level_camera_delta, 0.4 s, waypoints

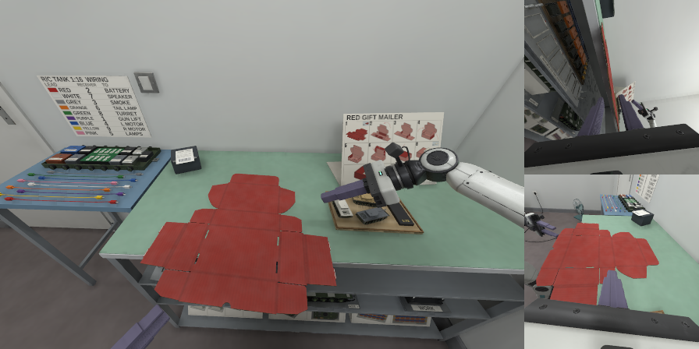R 189 391 394, -78 59 21, 28 3 96, 0. L -241 532 142, 58 0 82, 0 -100 0, 36. Base. Head 2 38. Camera 533, 0 61 79, 100 0 0

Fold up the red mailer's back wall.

R496494503502498503500 L533500550500500500492 B500500500
